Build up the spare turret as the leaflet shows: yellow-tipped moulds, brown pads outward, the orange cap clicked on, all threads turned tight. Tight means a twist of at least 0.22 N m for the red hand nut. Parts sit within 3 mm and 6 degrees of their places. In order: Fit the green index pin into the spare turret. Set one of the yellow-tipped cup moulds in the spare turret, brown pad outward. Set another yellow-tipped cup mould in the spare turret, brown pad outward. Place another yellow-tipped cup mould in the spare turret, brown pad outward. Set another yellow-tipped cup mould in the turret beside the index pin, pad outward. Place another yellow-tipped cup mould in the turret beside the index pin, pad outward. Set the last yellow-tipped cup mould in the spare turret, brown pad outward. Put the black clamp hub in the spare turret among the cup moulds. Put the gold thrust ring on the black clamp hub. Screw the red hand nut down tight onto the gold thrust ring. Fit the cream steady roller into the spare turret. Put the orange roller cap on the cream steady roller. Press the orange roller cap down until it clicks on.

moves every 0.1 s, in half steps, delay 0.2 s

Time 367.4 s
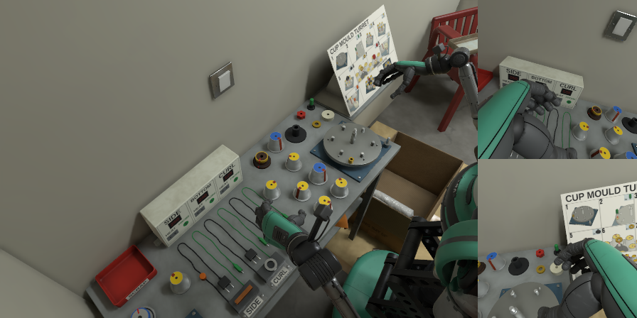C550 R607688480437571469456500590066t515507625i521587626m504588625r488588622l473590609e682712423 L512677357525564573594503465066t515493625i521413626m504412625r488412622l473410609e568707278

L497536480490506502500
L498518494494504502500
hold
L498502504
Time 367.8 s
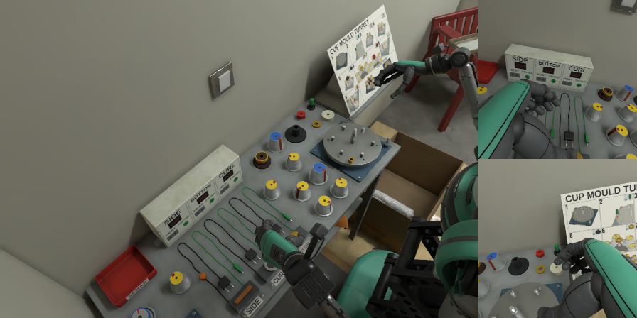C550 R607688480437571469456500590066t515507625i521587626m504588625r488588622l473590609e682712423 L511688350528570565592500460066t515493625i521412626m504412625r488412622l473410609e574707273

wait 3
R498504506 L498500508
R498506508 L498502510
hold
hold
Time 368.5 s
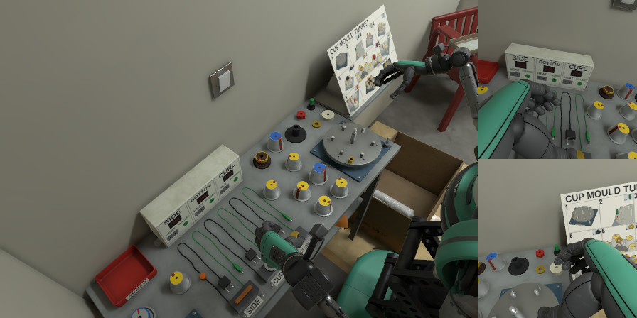C550 R607688480437571469456500590066t515507625i521587626m504588625r488588622l473590609e682712423 L511688350528571565592500460066t515493625i521412626m504412625r488412622l473410609e574707273

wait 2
Rt500496500i499504500m500490497r500495499
Rt500490500i497511500m500473486r500477493l502486502
Rt500485499i495515499m501459463r501456471l505463493
Rt500485498i495513498m502469457r502460454l507449468
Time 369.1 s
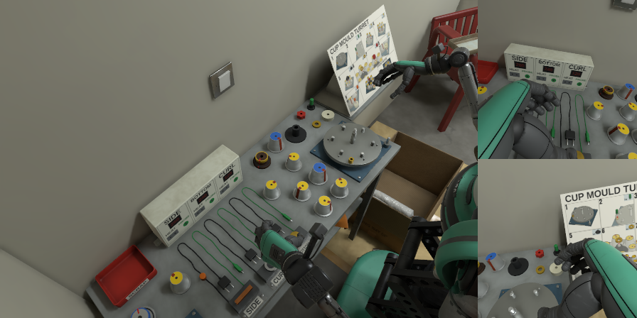C550 R607688480437571469456500590066t515505625i520590626m504582624r488585621l473589609e682712423 L511688350528571565592500460066t515493625i521412626m504412625r488412622l473410609e574707273

Ri497507498m502484469r502478455l504466452
Rr500495475l501489462
Rm500499494r501499490l499501481
Rm500500495r500500498l501500496
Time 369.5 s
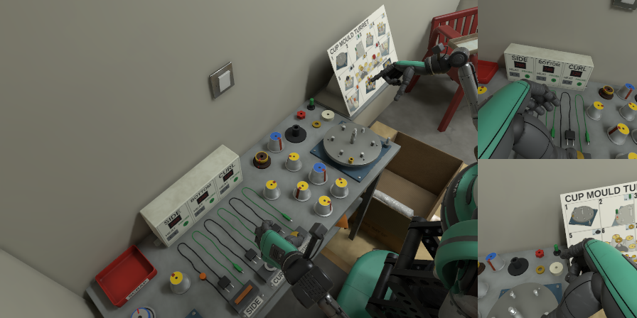C550 R607688480437571469456500590071t515489623i515605624m506544580r490541572l479537571e682712423 L511688350528571565592500460066t515493625i521412626m504412625r488412622l473410609e574707273

Rr501500498l501500498
Rm500500499l501500498
Rr500500499l500501498
hold
hold
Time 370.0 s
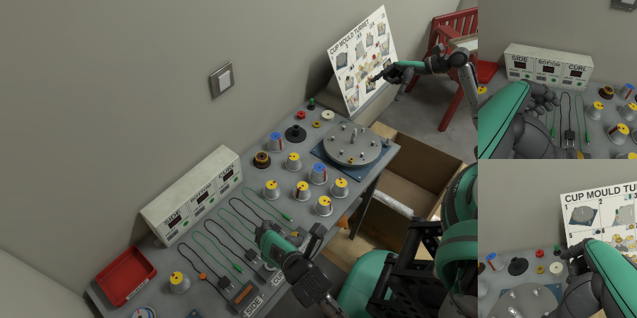C550 R607688480437571469456500590071t515488623i515604624m506543574r490540566l479539560e682712423 L511688350528571565592500460066t515493625i521412626m504412625r488412622l473410609e574707273

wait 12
R494504506500506500500t500504501i500499500
R490504508500512500500t500512501i500493501
R482506511498520500500t500517501i500489501
R476510513498526500500t500514501i500491500
R468512515500532500500t500513500
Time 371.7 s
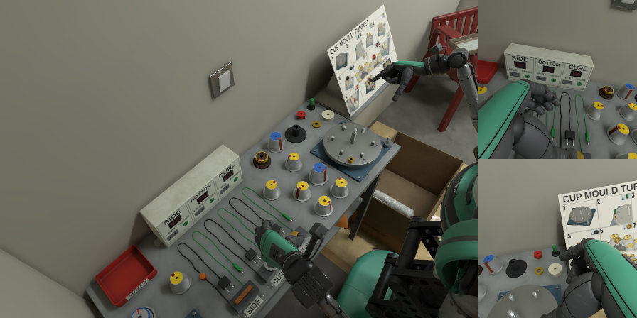C550 R606688481436571472459500591064t515492624i515599626m506543574r490540566l479539560e682713422 L511688350528571565592500460066t515493625i521412626m504412625r488412622l473410609e574707273

R465510517500536500500t500513500i500493499
R465510517500538500500t500512500i500491500
R464512515500538500500t500511500i500490500
R464514515500538500500t500509500i500489500
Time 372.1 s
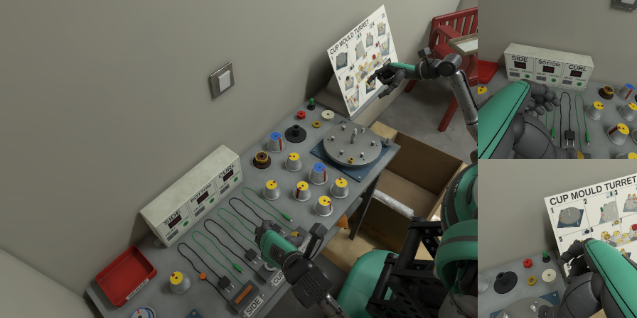C550 R600690484431571486480500598040t515511624i515589626m506543574r490540566l479539560e679714420 L511688350528571565592500460066t515493625i521412626m504412625r488412622l473410609e574707273

R465514517500540500500t500501500i500489500
R465514517500540500500t500501500i500495500
R465516517500538500500t500499500
R467516517500538500500t501510498i501490498m500500499r500500499l500500499
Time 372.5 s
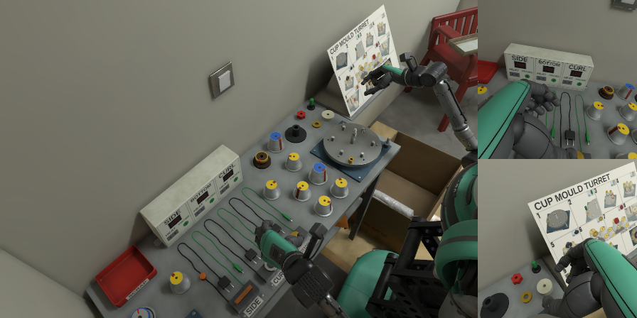C550 R593692487430571506508500600023t515522625i515575626m506543574r490540566l479539560e672716419 L511688350528571565592500460066t515493625i521412626m504412625r488412622l473410609e574707273

R467518519500538500500t500501500i500497500m501500500r500500499
R465520519500538500500t500506499i500492499m500500499e454498511
R465520519498540498500t499497501i499503501m500500501r500500501e461492525
R465522521500540498500i499502500r500500501l500500501e453492521
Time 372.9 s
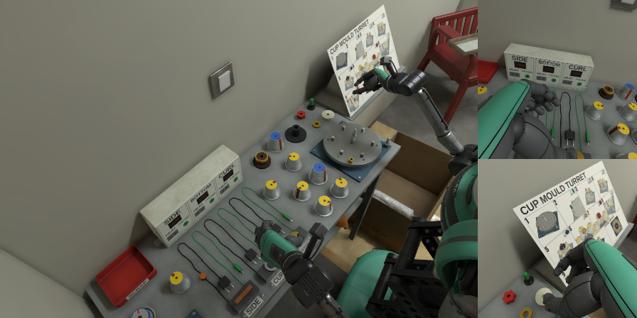C550 R586695491434570525535500594015t516526624i516568625m506543574r490540566l479539559e661717419 L511688350528571565592500460066t515493625i521412626m504412625r488412622l473410609e574707273

R465522521500538500500e442492510
R463526521498538500500t500499500e442490514 L498502504
R461526523500538500500e445482524
R461530527500538500500e441480518
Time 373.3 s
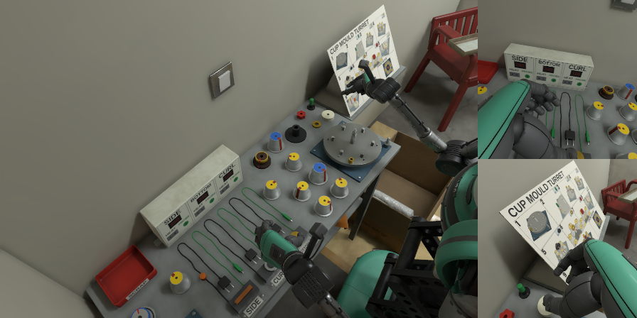C550 R579699495443571542560500580018t515523625i515570625m506543575r490540566l478539560e652716424 L511688350528571565592500460066t515493625i521412626m504412625r488412622l473410609e574707273

R459532529500538500500e430478506
R457538531498538500500e424474500
R453546535500536500500
R447558546500526500500
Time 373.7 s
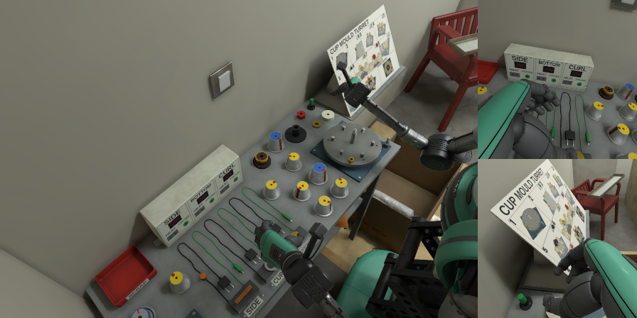C550 R571704500457571556580500560018t515523624i515570625m506543575r490540566l478539560e639711428 L511688350528571565592500460066t515493625i521412626m504412625r488412622l473410609e574707273

R446570554500512500500
R452574556498504500500
R462568549
R473552537
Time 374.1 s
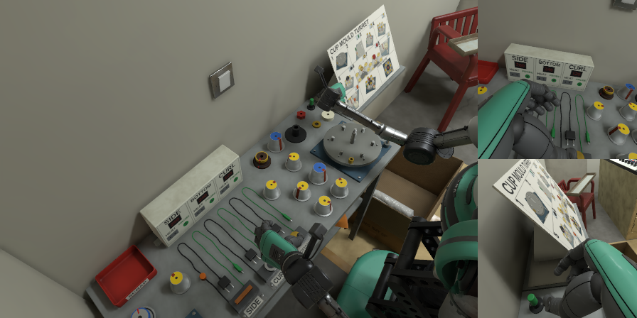C550 R561715509469570564590500544018t515523624i515570625m506543575r490540566l478539560e624704430 L511688350528571565592500460066t515493625i521412626m504412625r488412622l473410609e574707273

R483538527
R491524516
hold
hold
